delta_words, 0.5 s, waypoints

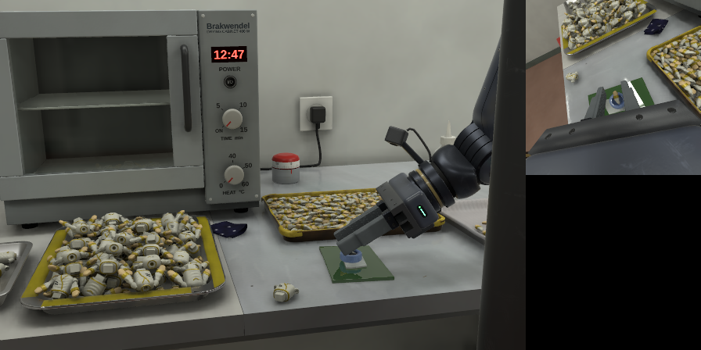R 111 275 740, -84 55 2, 2 0 100, 30. Camera 311, 0 24 97, 100 2 0

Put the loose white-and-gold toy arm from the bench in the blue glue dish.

R right 19 up 65 near 1 tipright 11 open 54
